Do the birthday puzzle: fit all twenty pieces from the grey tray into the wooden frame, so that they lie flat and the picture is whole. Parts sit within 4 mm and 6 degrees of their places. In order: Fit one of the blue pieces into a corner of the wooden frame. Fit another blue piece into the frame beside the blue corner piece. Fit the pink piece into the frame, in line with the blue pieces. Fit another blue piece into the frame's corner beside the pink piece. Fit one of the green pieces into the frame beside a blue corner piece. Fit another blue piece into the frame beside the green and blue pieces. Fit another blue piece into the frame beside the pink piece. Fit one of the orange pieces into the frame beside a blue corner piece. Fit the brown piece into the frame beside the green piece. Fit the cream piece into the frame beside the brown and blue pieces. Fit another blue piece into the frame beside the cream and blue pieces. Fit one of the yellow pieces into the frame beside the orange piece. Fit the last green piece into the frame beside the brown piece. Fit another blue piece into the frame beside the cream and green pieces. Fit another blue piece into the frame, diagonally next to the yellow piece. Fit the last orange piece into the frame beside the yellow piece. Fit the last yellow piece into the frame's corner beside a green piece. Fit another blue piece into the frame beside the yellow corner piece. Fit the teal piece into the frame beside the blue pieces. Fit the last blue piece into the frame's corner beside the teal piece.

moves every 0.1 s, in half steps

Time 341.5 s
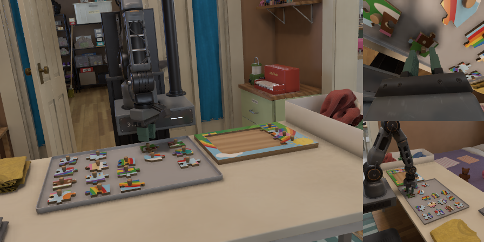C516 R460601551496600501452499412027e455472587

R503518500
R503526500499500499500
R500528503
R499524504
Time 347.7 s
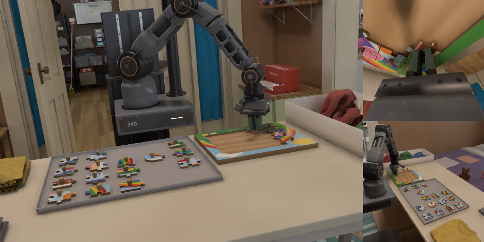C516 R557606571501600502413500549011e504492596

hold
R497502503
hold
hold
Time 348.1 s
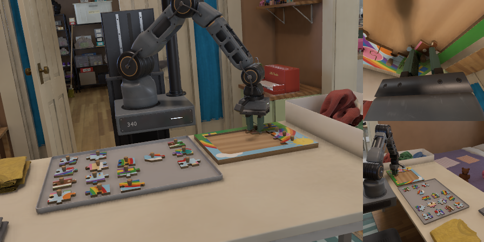C516 R556606571501600502413500549027e504492596

hold
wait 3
R494474497
R484448491
R455454471500496500500
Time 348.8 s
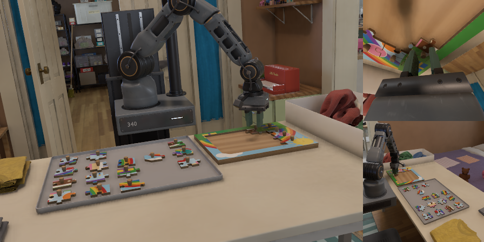C516 R556602570501600502413500549027e500488597

R427476452500492500500
R414490443500490500500
R411496440499488501500
R411502440499488501500
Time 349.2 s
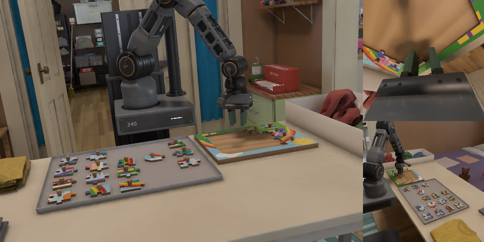C516 R537597558501600502409500542027e490482592

R412502439499488501500
R411502440499486501500
R411502440499486501500
R411502440499486501500
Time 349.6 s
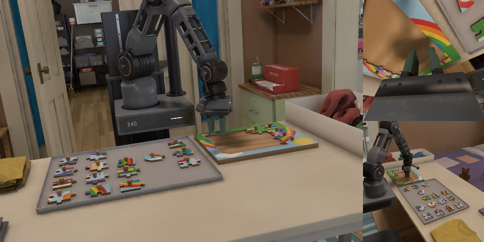C516 R518597544501600502405500533027e481480586

R409500439499486501500
R409500439499486501500
R412502439499484501500
R412502439499484501500
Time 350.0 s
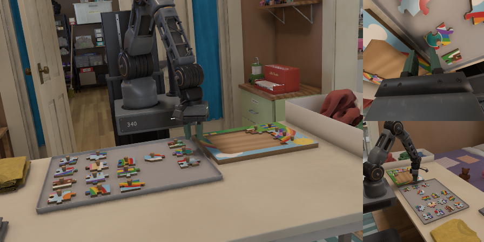C516 R498597530500600502402500522027e472479580

R409502439499484501500
R409502439497484500500
R411502437497484500500
R411500437499484501500
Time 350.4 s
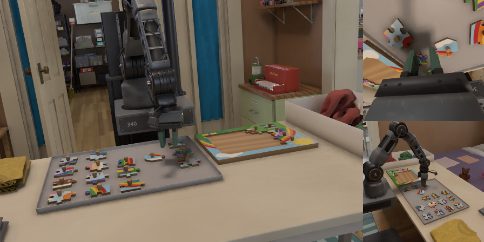C516 R478597516500600501400500510027e462481573

R411502437499484501500
R411502437499484501500
R409502439500484500500
R411502437499486501500
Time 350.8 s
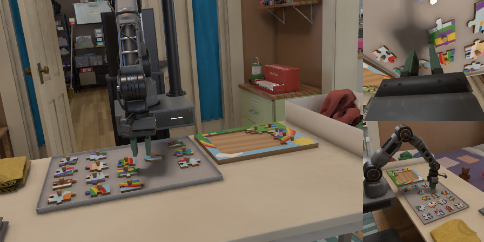C516 R459597503500600501400500498027e453486566

R411502437499486501500
R411502440499486501500
R411502440497486500500
R412500439497486500500
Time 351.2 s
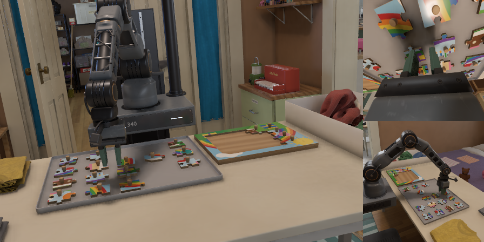C516 R439597489500600500401500487027e444493559

R412502439500488500500
R412502442499490501500
R415504444499490501500
R427506452499492501500
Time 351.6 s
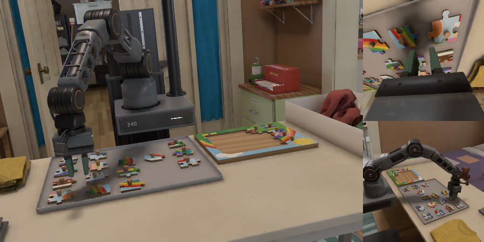C516 R419597476499600500402500479027e435505552

R440512462499494501500
R460516476
R479520491499498499500
R493514499
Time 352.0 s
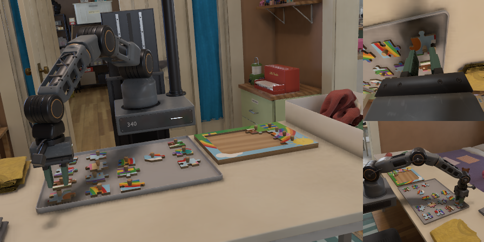C516 R410600469500600500403500476027e430516548

R497506503
hold
hold
hold
R500518506500500503500
